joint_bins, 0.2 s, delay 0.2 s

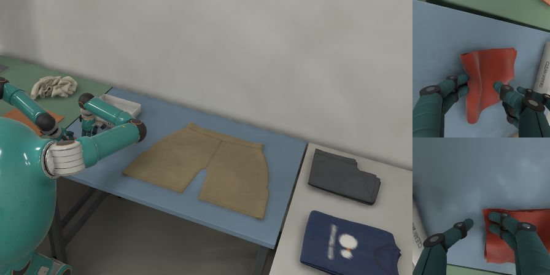R joints 93 41 -68 97 72 -84 -107, 517 -30 823, 14 7 -99, -99 -4 -15, 26, tips 0 -22 145, 12 21 146, -12 21 146. L joints 97 39 -82 129 49 -95 -71, 409 23 828, 47 -2 -88, 88 -5 47, 42, tips 0 30 145, 12 -29 146, -12 -29 147. Torso joints 418. Base. Camera -862 -976 2093, 77 22 -60, 34 -94 9

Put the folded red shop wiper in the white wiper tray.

128 128 128 128 128 128 128 58 128 128 128 128 128 128 128 128 128 128 129 132 120 142 132 120 63 128 127 128 128 129 128 128 130 128 128 128 128 128
